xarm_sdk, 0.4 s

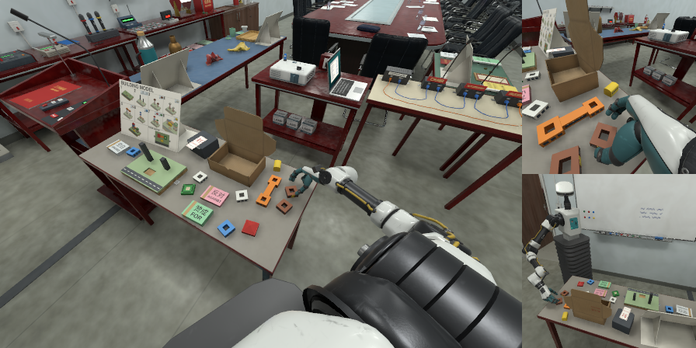R 438 -449 56, 21 54 -81, 93 -38 -1, 63, tips 15 8 124, 23 86 125, 6 86 125, -10 40 66, -22 39 60. Base. Head -31 48. Camera 59 -44 729, 57 -35 -75, -52 -85 0
arm.set_servo_cartesian([437.9, -449.4, 55.9, -179.0, -35.5, 67.2])
arm.set_gripper_position(555)
arm.move_thumb(14.9, 8.2, 124.4)
arm.move_index(23.3, 85.7, 125.5)
arm.move_middle(6.1, 86.2, 125.4)
arm.move_ring(-9.9, 40.1, 66.1)
arm.move_little(-21.6, 39.3, 59.8)
base.move(0.0, 0.0, 0.0)
head.move(-31.5, 48.0)

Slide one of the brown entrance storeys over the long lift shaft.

arm.set_servo_cartesian([440.5, -447.0, 43.4, -180.1, -37.0, 67.9])
arm.set_gripper_position(556)
arm.move_thumb(15.0, 7.9, 124.4)
arm.move_index(23.3, 85.9, 125.5)
arm.move_middle(6.1, 85.6, 125.3)
arm.move_ring(-9.9, 40.4, 65.4)
arm.move_little(-21.3, 39.6, 59.1)
base.move(-0.1, -0.1, 0.0)
head.move(-31.3, 48.0)
